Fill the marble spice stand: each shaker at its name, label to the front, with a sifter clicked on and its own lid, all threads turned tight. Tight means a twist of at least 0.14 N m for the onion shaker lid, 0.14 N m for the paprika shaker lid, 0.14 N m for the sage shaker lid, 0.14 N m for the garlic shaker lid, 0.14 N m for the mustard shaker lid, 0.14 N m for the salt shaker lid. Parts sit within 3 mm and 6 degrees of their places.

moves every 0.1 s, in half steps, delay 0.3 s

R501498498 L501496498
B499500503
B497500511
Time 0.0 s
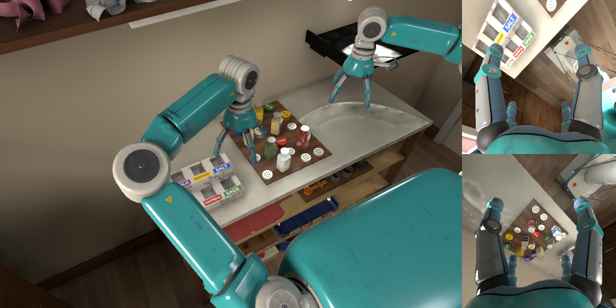C548 R587641436500600500410500456126t500427623i572500623m500572623r428500623e654599409 L500640386501600500590499543126t500573623i573500623m500427623r427500623e458598329

B495500524
R500494496 B492500537
R498496496 L499498495 B489501547
B487503556
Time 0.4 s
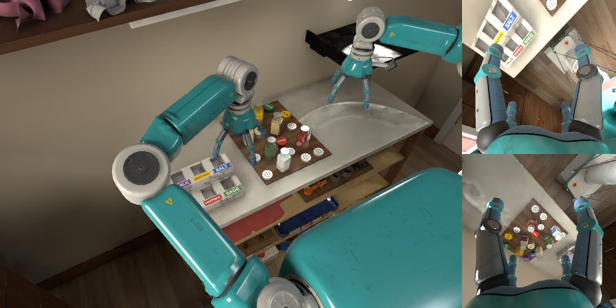C548 R584641436500600500411500454126t500427623i572500623m500572623r428500623e652599410 L499640383501600500589499546126t500573623i573500623m500427623r427500623e458598325

B485504565
R500498500 B484505576
R498498499 B483507586
L497498497 B482509593
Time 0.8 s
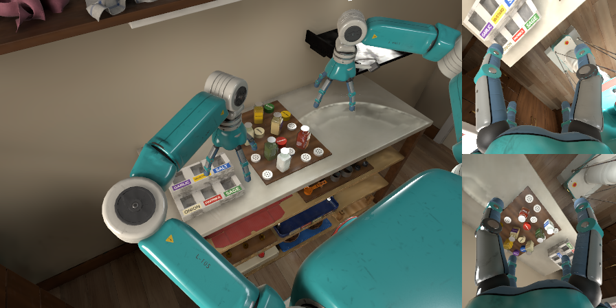C548 R569641432500600500418500442126t500427623i572500623m500572623r428500623e640599416 L492640367501600500582499557126t500573623i573500623m500427623r427500623e459598304

B481510599
R500496500 B482512603
B484515602
R497498500500498500500 L498498501500498500500 B485516599
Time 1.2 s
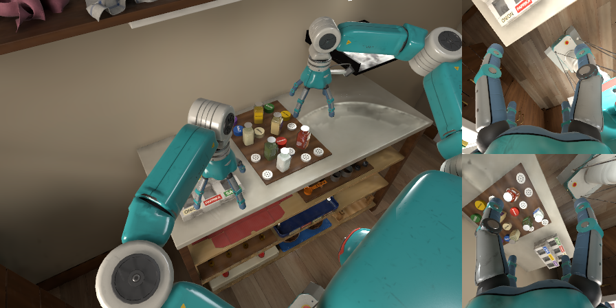C548 R552641424500600500429500429126t500427623i572500623m500572623r428500623e627599419 L487640347501600500571499570126t500573623i573500623m500427623r427500623e464598284

B487518594
B490521585
R501498502 B492523577
B494524563
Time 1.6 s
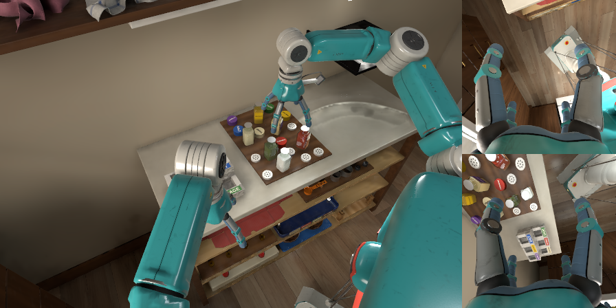C548 R530641409500600500448500414126t500427623i572500623m500572623r428500623e601599422 L484639319500600501552499585126t500573623i573500623m500427623r427500623e479598248

B496526548
R503498501500502500500 L503498501500502500500 B499528531
L501498502
R503498501 L499498503
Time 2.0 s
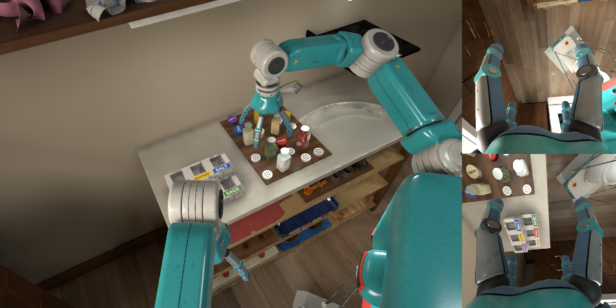C548 R517641399500600500461500408126t500427623i572500623m500572623r428500623e587599422 L484639304500600501540499592126t500573623i573500623m500427623r427500623e487598235

hold
R506496500
hold
hold
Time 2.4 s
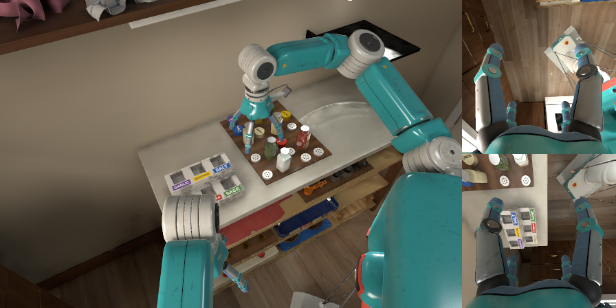C548 R512641396500600500464500407126t500427623i572500623m500572623r428500623e579599421 L483640300501600501536499593126t500573623i573500623m500427623r427500623e491598229

hold
hold
hold
hold
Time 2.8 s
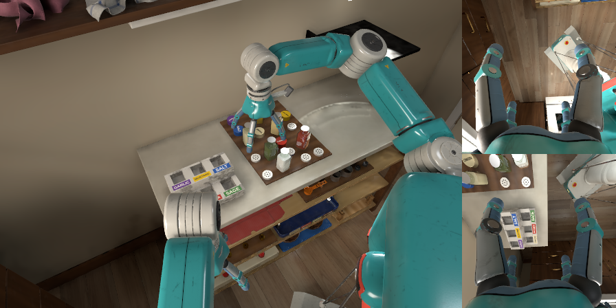C548 R513641396500600500463500407126t500427623i572500623m500572623r428500623e581599422 L483640301501600501537499593126t500573623i573500623m500427623r427500623e490598230

B503500500
B514500500
B529500503
B542499500
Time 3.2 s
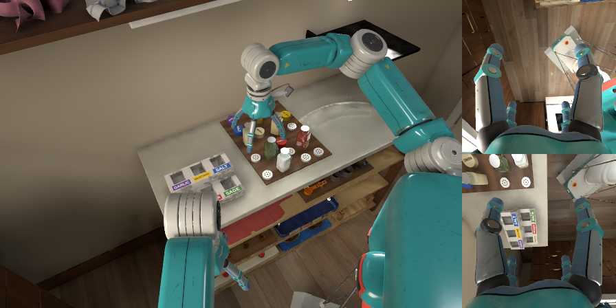C548 R513641396500600500463500407126t500427623i572500623m500572623r428500623e581599422 L483640301501600501537499593126t500573623i573500623m500427623r427500623e490598230

B551497486
B555497488
B553496491
B547496494
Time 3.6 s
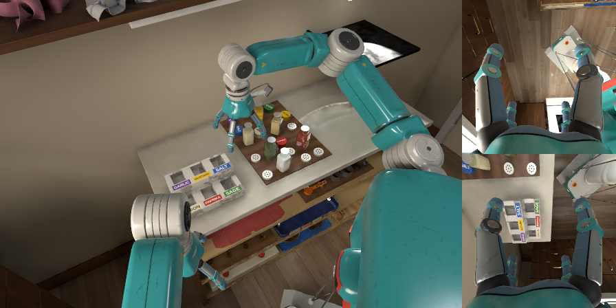C548 R497641399500600500465500406126t500427623i572500623m500572623r428500623e567599425 L469640302501600501535499594126t500573623i573500623m500427623r427500623e481598231

B536496498
B521495502
hold
hold
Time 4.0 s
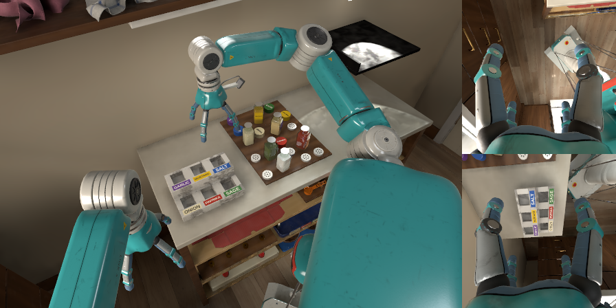C548 R480641409500600500463500407126t500427623i572500623m500572623r428500623e550599433 L450640313501600501537499593126t500573623i573500623m500427623r427500623e459598241

hold
hold
hold
hold
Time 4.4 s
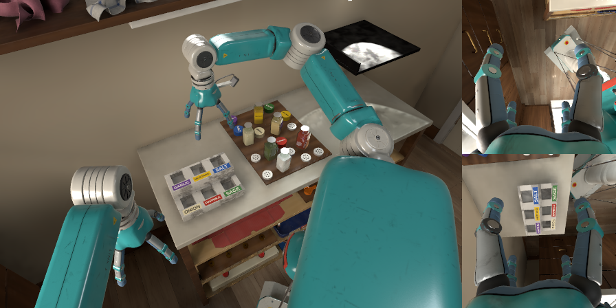C548 R478640409500600500463500407126t500427623i572500623m500572623r428500623e545599435 L448639314500600501537499593126t500573623i573500623m500427623r427500623e454598243

hold
hold
hold
hold
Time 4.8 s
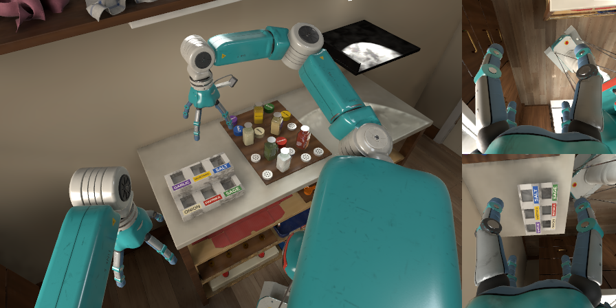C548 R477641409500600500464500407126t500427623i572500623m500572623r428500623e544599435 L447640314500600501537499593126t500573623i573500623m500427623r427500623e454598243

B500500500 E493501
E472503
E441507
E407511
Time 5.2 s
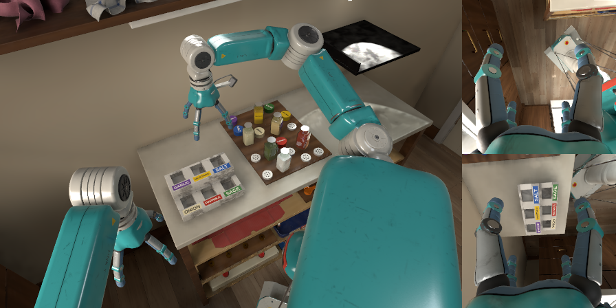C548 R477641409500600500464500407126t500427623i572500623m500572623r428500623e544599435 L447640314501600501537499593126t500573623i573500623m500427623r427500623e454598243

E379514
E361516
E356517
E364516
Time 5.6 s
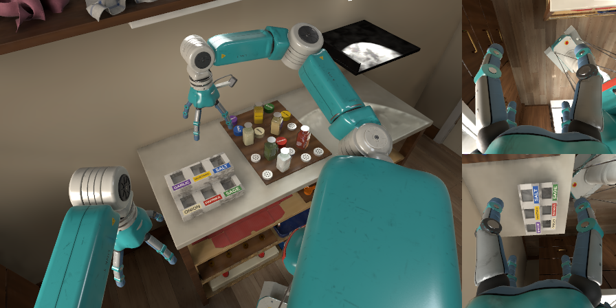C548 R477641409500600500464500407126t500427623i572500623m500572623r428500623e544599435 L447640314501600501537499593126t500573623i573500623m500427623r427500623e454598243

E385514
E416510
hold
hold
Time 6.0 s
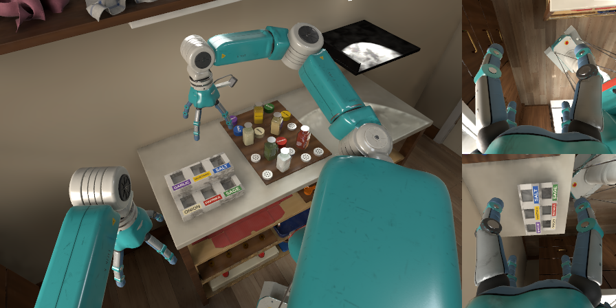C548 R477641409500600500464500407126t500427623i572500623m500572623r428500623e544599435 L447640314501600501537499593126t500573623i573500623m500427623r427500623e454598243

hold
hold
hold
hold
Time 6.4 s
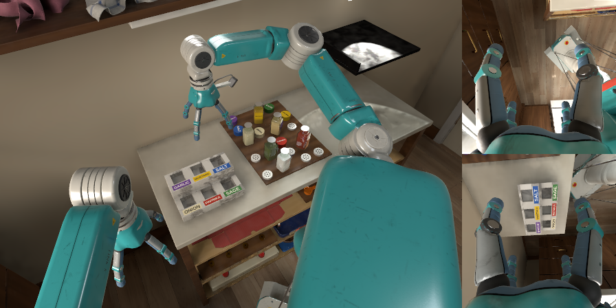C548 R477641409500600500464500407126t500427623i572500623m500572623r428500623e544599435 L447640314501600501537499593126t500573623i573500623m500427623r427500623e454598243

hold
R504482503t500506500i494500500m500494500r506500500
R509472509500498500500t500512500i488500500m500488500r512500500
R520476527500492500500
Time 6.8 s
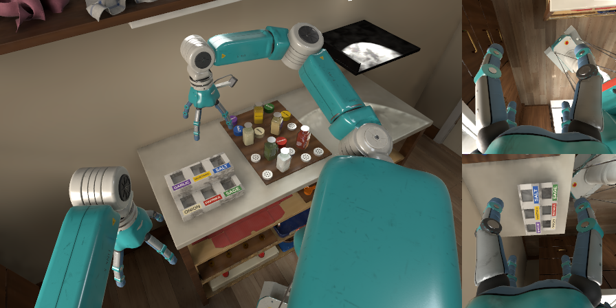C548 R477641409500600500464500407126t500427623i572500623m500572623r428500623e544599435 L447640314501600501537499593126t500573623i573500623m500427623r427500623e454598243

R531492549502482500500t500509499i490500499m500490499r510500499
R542516569500460500500t500506500i490500500m500490500r510500500
R551538580500440500500t500506500i489500500m500489500r511500500
R554556587500430500500t500506500i488500500m500488500r512500500
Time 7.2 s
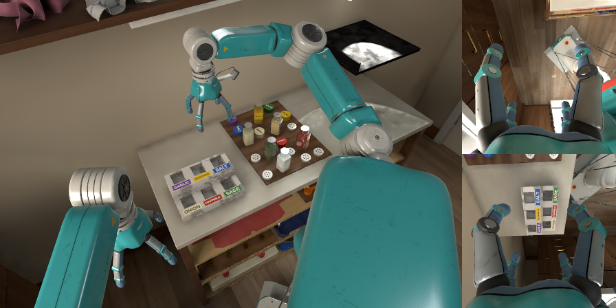C548 R479637414500600500468500405109t500439623i561500624m500561624r439500624e546598435 L447640314501600501537499593126t500573623i573500623m500427623r427500623e454598243

R556564589500426500500t500506500i489500500m500489500r511500500
R556570589500424500500t500507500i489500500m500489500r511500500
R554572587500422500500t500508500i488500500m500488500r512500500
R551576582500422500500t500508500i488500500m500488500r512500500
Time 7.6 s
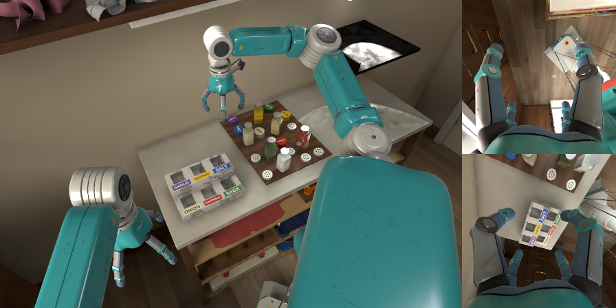C548 R489647431500600500511500401090t500446623i549500623m500549623r451500623e559604442 L447640314501600501537499593126t500573623i573500623m500427623r427500623e454598243

R549578580500424500500t500509500i489500500m500489500r511500500
R544578571500428500500t500510500i495500500m500495500r505500500
R539576562502434500500t500512500i495500500m500495500r505500500
R528570545502450500500t500503499i497500499m500497499r503500499
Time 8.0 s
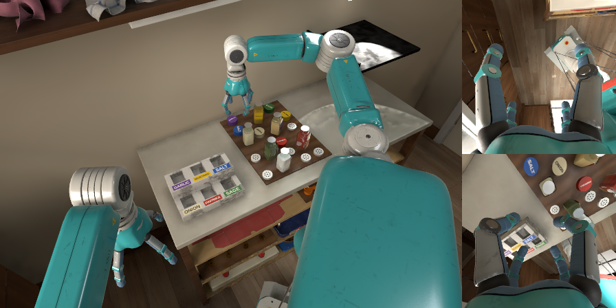C548 R500663450500600499562500422068t500455623i536500623m500536623r464500623e572611446 L447640314501600501537499593126t500573623i573500623m500427623r427500623e454598243

R518558529500468500500t500509498i482500495m500482495r518500495e508508501
R510538514500484500500t500503500i499500500m500499500r501500500
R505520505t500508498i490500497m500490497r510500497
R502510500500498500500t500501501i507500502m500507502r493500502
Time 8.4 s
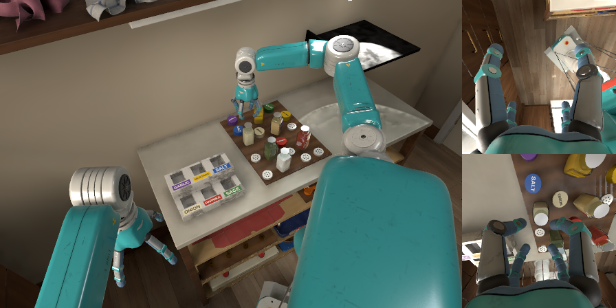C548 R507680462500600500589500454052t500465623i530500623m500530623r470500623e578616448 L447640314501600501537499593126t500573623i573500623m500427623r427500623e454598243

R500504500
Ri507500502m500507502r493500502
R502498498
hold
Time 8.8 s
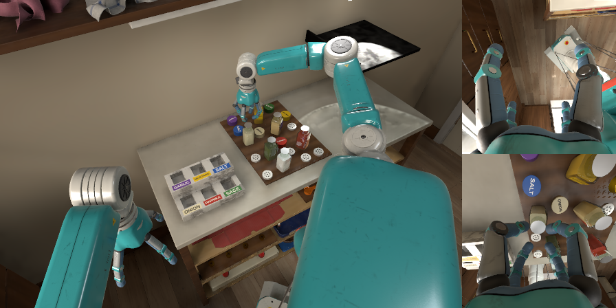C548 R508684463500600500591500459040t500471622i524500622m500524622r476500622e578617448 L447640314501600501537499593126t500573623i573500623m500427623r427500623e454598243

hold
hold
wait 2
R502496498
R502494498
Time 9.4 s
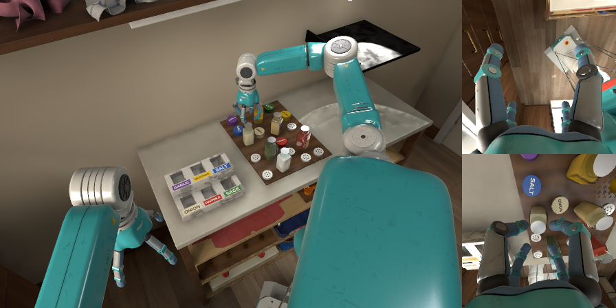C548 R508685463500600500591500459047t500469623i530500623m500530623r470500623e578617448 L447640314501600501537499593126t500573623i573500623m500427623r427500623e454598243

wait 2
R502498500
R502502500
R503518496
R501536494
R501546494
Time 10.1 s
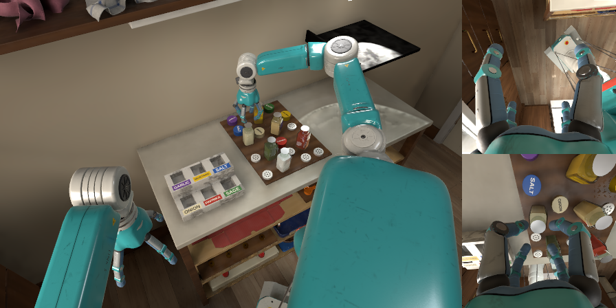C548 R508684463500600500591500459047t500469623i530500623m500530623r470500623e578617448 L447640314501600501537499593126t500573623i573500623m500427623r427500623e454598243

R501548496
R502536498
R502522500
hold
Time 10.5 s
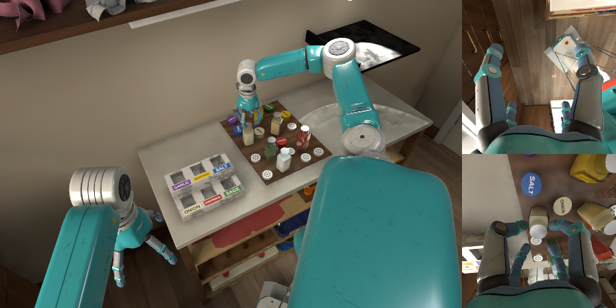C548 R508691462500600500591500459047t500469623i530500623m500530623r470500623e577619448 L447640314501600501537499593126t500573623i573500623m500427623r427500623e454598243

R502500498502500500500
Rt500504500i496500500m500496500r504500500
Rt500505500i495500500m500495500r505500500
Rt500505500i495500500m500495500r505500500
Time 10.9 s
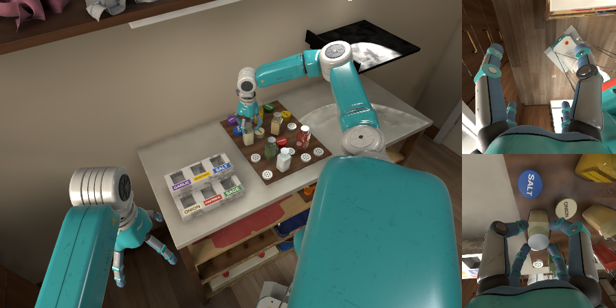C548 R508697462500600500591500459047t500469623i530500623m500530623r470500623e576621449 L447640314501600501537499593126t500573623i573500623m500427623r427500623e454598243

Rt500505500i495500500m500495500r505500500
Rt500505500i495500500m500495500r505500500
Rt500505500i495500500m500495500r505500500
Rt500505500i495500500m500495500r503500500
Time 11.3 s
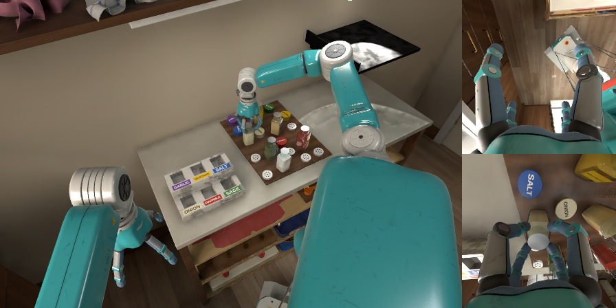C548 R508697462500600500591500459039t500474623i526500623m500526623r474500623e577621449 L447640314501600501537499593126t500573623i573500623m500427623r427500623e454598243

Rt500504499i494500498m500494498r507500498
Rt500513493i481500490m500481490r520500490
Rt500521487i471500481m500470481r531500481
Rt500518491i476500486m500475486r526500486
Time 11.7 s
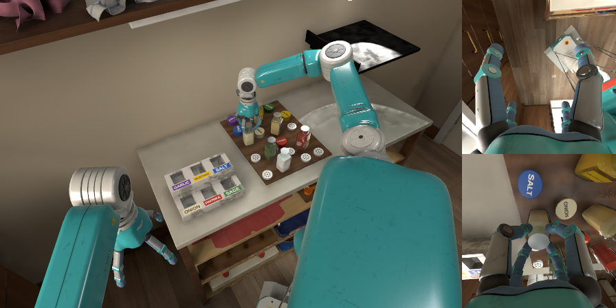C548 R508697462500600500591500459031t500477624i522500624m500522624r477500624e577621449 L447640314501600501537499593126t500573623i573500623m500427623r427500623e454598243

Ri477500487m500476487
Rt500516492i477500488r525500487
hold
hold
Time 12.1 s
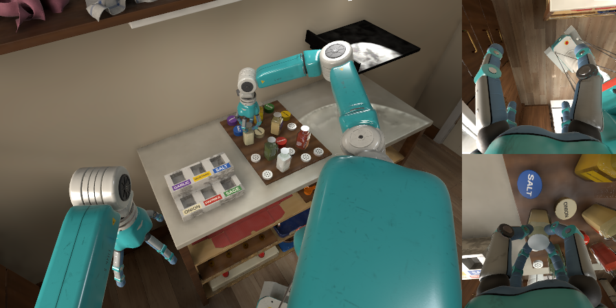C548 R508697462500600500591500459028t500479622i520500622m500520623r479500623e577621449 L447640314501600501537499593126t500573623i573500623m500427623r427500623e454598243

R500480498
R497462493
R487446480500504502500
R475440466500510502500t500518491i475500486m500475486r526500485
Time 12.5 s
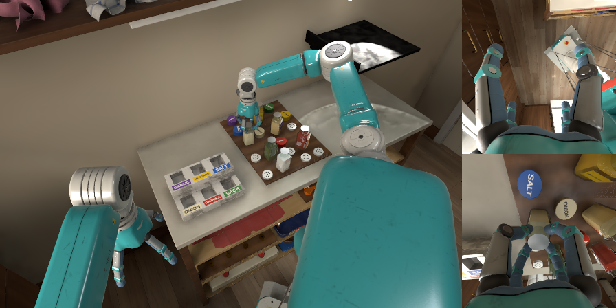C548 R508697462500600500591500459028t500479623i520500622m500520623r479500623e577621449 L447640314501600501537499593126t500573623i573500623m500427623r427500623e454598243

R461442450500522500500t500520489i473500483m500472483r529500482
R449448434500536500500t500522487i470500480m500469480r532500479
R439456420500546500500t500523486i469500479m500468478r533500478
R432460409500550500500t500523487m500468479e433488490
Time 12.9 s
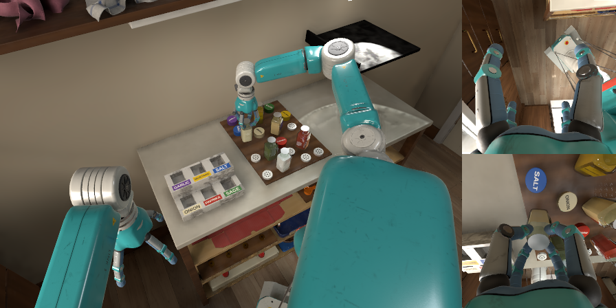C548 R505688459499600500590501456028t500479623i520500622m500520623r479500623e576618448 L447640314501600501537499593126t500573623i573500623m500427623r427500623e454598243

R425466402500554500500i469500480e417486484
R422470398500556500500
R420476395500558500500
R420478395500560502500
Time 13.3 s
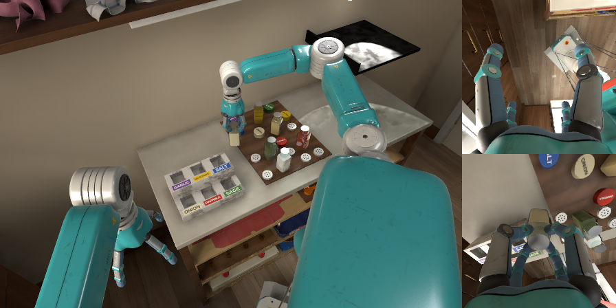C548 R493679442500600500572500430027t500479622i520500622m500520622r479500623e565616447 L447640314501600501537499593126t500573623i573500623m500427623r427500623e454598243

R419482393500560502500
R421486393500558500500
R424490400500554500500
R429494409502552502500
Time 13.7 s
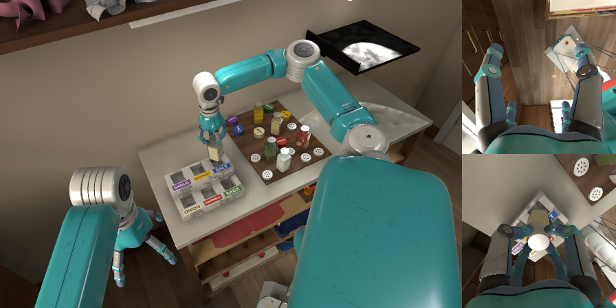C548 R473674417500600500532500405027t500479622i520500622m500520622r479500623e540615438 L447640314501600501537499593126t500573623i573500623m500427623r427500623e454598243

R439510420502546502500
R451528434500540502500
R470546459500530502500
R487556480500520500500e480524483
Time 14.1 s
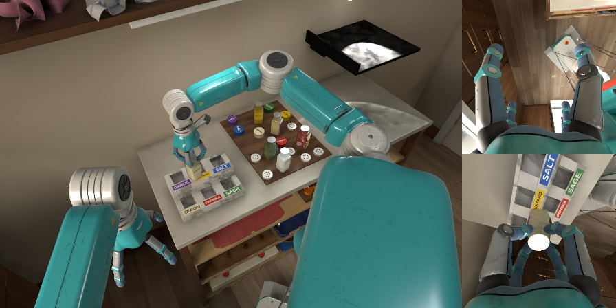C548 R459673398500600500497500400027t500479622i520500622m500520622r479500623e525615428 L447640314501600501537499593126t500573623i573500623m500427623r427500623e454598243

R499544494500510500500e489516492
R500524498
R502510500
R502504500
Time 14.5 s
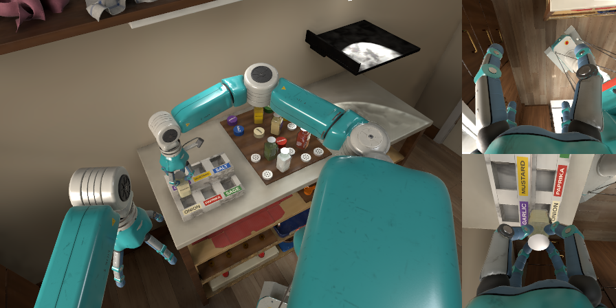C548 R451682388501600500474500403027t500479622i520500622m500520622r479500623e516619420 L447640314501600501537499593126t500573623i573500623m500427623r427500623e454598243

hold
hold
hold
hold
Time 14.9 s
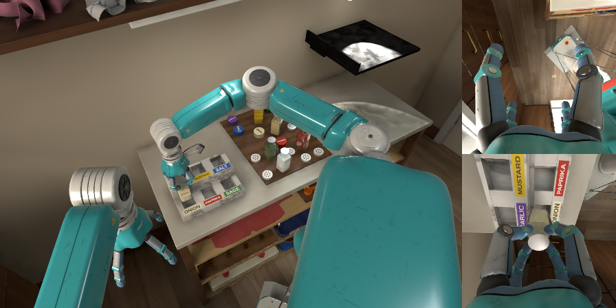C548 R451686388500600500473500404027t500479622i520500622m500520622r479500623e516621420 L447640314501600501537499593126t500573623i573500623m500427623r427500623e454598243

hold
R505496497
R507498495500498500500
R509500493
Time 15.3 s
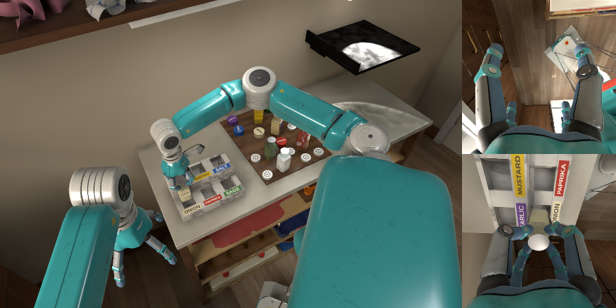C548 R451687388500600500473500404027t500479622i520500622m500520622r479500623e516621420 L447640314501600501537499593126t500573623i573500623m500427623r427500623e454598243

R511500492500498500500
R509500493500498500500
R505504497
R502508498
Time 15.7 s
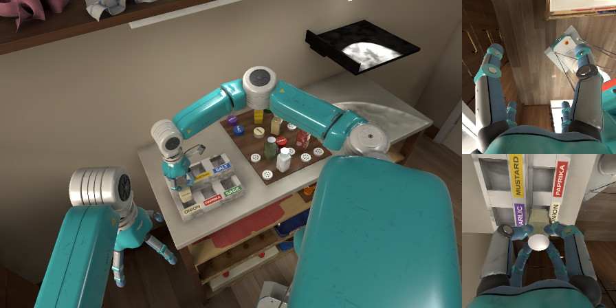C548 R452687387500600500474500403027t500479622i520500622m500520622r479500623e516621420 L447640314501600501537499593126t500573623i573500623m500427623r427500623e454598243

R502508498
R502506500
R502506500
R502508500
